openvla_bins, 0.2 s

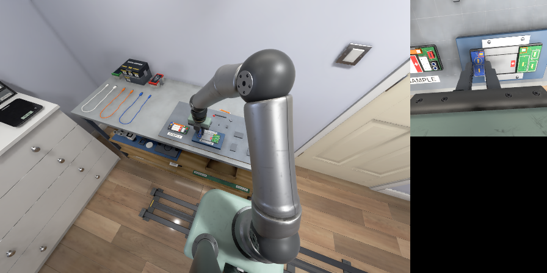R -27 -24 786, 0 53 85, 94 28 -18, 21. Base. Camera 706, 0 -53 -85

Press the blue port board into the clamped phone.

128 127 128 128 128 128 1 128 128 128
